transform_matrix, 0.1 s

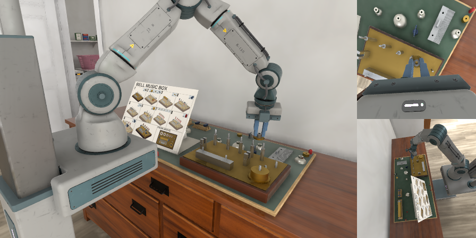R 508 -318 158, 25 13 -96, 46 -89 0, 16. Base. Camera -273 -589 462, 72 62 -31, 65 -76 0
matrix: 0.852 0.458 0.253 0.508 0.440 -0.889 0.126 -0.318 0.283 0.004 -0.959 0.158; gripper: 0.016
base: 0.000 0.000 0.000

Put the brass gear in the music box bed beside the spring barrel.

matrix: 0.895 0.359 0.266 0.472 0.345 -0.933 0.097 -0.350 0.283 0.005 -0.959 0.154; gripper: 0.000
